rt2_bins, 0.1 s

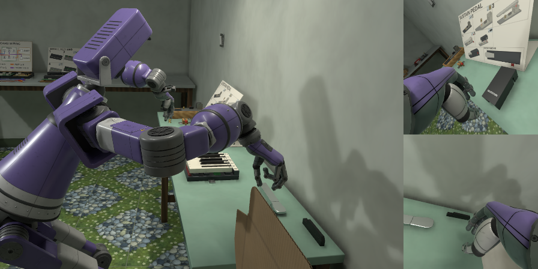R 499 -446 973, 0 -1 -100, 70 -71 0, 27, tips 15 26 125, 24 68 126, 6 68 125, -10 40 66. L 498 304 974, 1 0 -100, -70 -72 -1, 27, tips 15 -26 125, 23 -67 125, 6 -68 125, -10 -40 66. Base. Camera -112 -1142 1415, 46 83 -32, 88 -47 5

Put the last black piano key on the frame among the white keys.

0 130 126 127 128 128 128 183 128 128 128 128 128 128 128 128 128 128 128 128 128 128 128 128 128 128 183 128 128 128 128 128 128 128 128 128 128 128 128 128 128 128
